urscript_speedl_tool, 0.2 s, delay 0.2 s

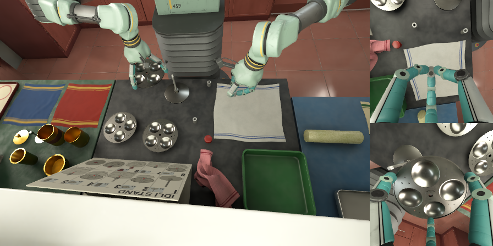R -231 589 535, 0 100 0, -100 0 0, 142, tips 0 -83 145, 70 39 147, -69 38 148. L 112 579 403, -23 97 6, -25 -12 96, 12, tips 0 14 146, 13 -7 146, -12 -7 146. Base. Camera 751, -11 89 44, 99 12 0

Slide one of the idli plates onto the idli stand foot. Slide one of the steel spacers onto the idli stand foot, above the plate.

speedl(in_tool([0.000, -0.145, 0.004, 0.00, 0.00, 0.00]), a=5) # right
rq_move(21) # right
set_thumb([0.000, 0.000, 0.000]) # right
set_index([0.000, 0.000, 0.000]) # right
set_middle([0.000, 0.000, 0.000]) # right
speedl(in_tool([-0.002, -0.002, 0.000, 0.00, 0.00, 0.00]), a=5) # left
rq_move(255) # left
set_thumb([0.000, 0.000, 0.000]) # left
set_index([0.000, 0.000, 0.000]) # left
set_middle([0.000, 0.000, 0.000]) # left
set_base([0.000, 0.000, 0.00])
